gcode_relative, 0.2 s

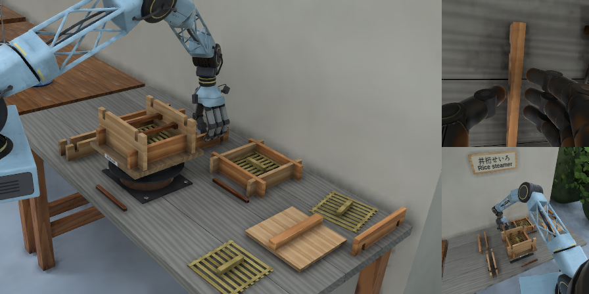R 805 329 58, 3 -11 -99, 25 -96 11, 26, tips 0 -26 176, 30 23 178, 0 23 178, -30 23 178. Base. Camera 79 -1117 847, 42 78 -46, 89 -44 6

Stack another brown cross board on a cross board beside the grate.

G91 G1 X0.0 Y0.0 Z0.0 A0.0 B0.0 C0.0 S14.5
M100 (thumb) 0.0 1.0 0.0
M100 (index) 0.0 -1.0 0.0
M100 (middle) 0.0 -2.0 0.0
M100 (ring) 0.0 -1.0 0.0
